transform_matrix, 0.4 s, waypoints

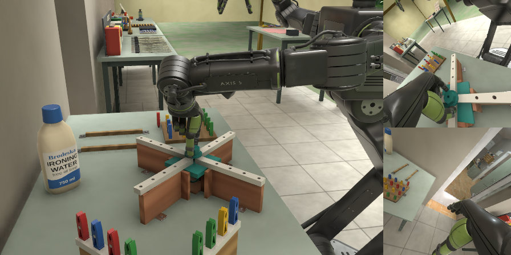R 353 -382 383, -1 0 -100, 100 0 -1, 96, tips 15 -12 123, 21 106 124, 4 106 125, -13 107 122, -28 104 102. L 514 317 111, 0 1 -100, 17 99 1, 24, tips 15 -20 124, 15 -74 125, 6 -43 74, -10 -42 65, -22 -40 58. Base. Camera 506 1062 464, 1 -93 -38, -100 -1 0
right matrix: -0.001 1.000 -0.005 0.353 1.000 0.001 0.002 -0.382 0.002 -0.005 -1.000 0.383; gripper: 0.096; thumb: 0.015 -0.012 0.123; index: 0.021 0.106 0.124; middle: 0.004 0.106 0.125; ring: -0.013 0.107 0.122; little: -0.028 0.104 0.102
left matrix: -0.986 0.168 -0.002 0.514 0.168 0.986 0.014 0.317 0.004 0.014 -1.000 0.111; gripper: 0.024; thumb: 0.015 -0.020 0.124; index: 0.015 -0.074 0.125; middle: 0.006 -0.043 0.074; ring: -0.010 -0.042 0.065; little: -0.022 -0.040 0.058
base: 0.000 0.000 0.000

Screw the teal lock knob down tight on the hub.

right matrix: 0.000 1.000 -0.002 0.353 1.000 0.000 -0.001 -0.383 -0.001 -0.002 -1.000 0.383
left matrix: -0.796 -0.605 0.000 0.514 -0.605 0.796 0.002 0.315 -0.001 0.001 -1.000 0.113; gripper: 0.025; middle: 0.006 -0.044 0.074; ring: -0.010 -0.040 0.066; little: -0.021 -0.039 0.059
base: 0.001 0.000 0.000
